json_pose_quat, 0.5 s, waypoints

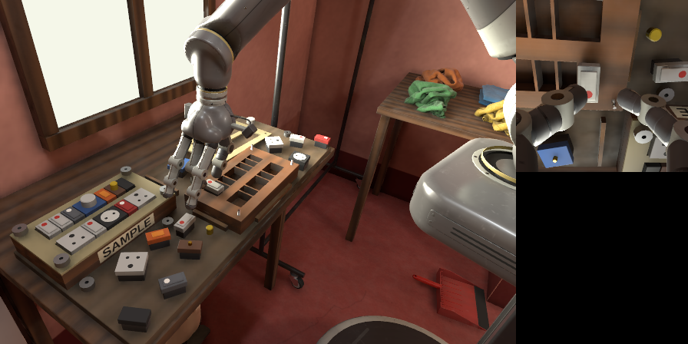R 535 299 114, -1 5 -100, -31 95 5, 29, tips 0 -27 176, 30 99 174, 0 25 178, -30 99 174. Camera 4 662 566, 59 -57 -57, -66 -75 7
{"arm": {"position": [0.535, 0.299, 0.114], "rotation": [0.001, -0.154, 0.988, 0.023], "gripper": 0.029, "thumb": [0.000, -0.027, 0.176], "index": [0.030, 0.099, 0.174], "middle": [0.000, 0.025, 0.178], "ring": [-0.030, 0.099, 0.174]}}

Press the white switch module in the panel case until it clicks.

{"arm": {"position": [0.530, 0.316, 0.106], "rotation": [-0.003, -0.150, 0.989, 0.019], "gripper": 0.031, "thumb": [0.000, -0.028, 0.176], "index": [0.030, 0.123, 0.158], "middle": [0.000, 0.026, 0.178], "ring": [-0.030, 0.124, 0.158]}}
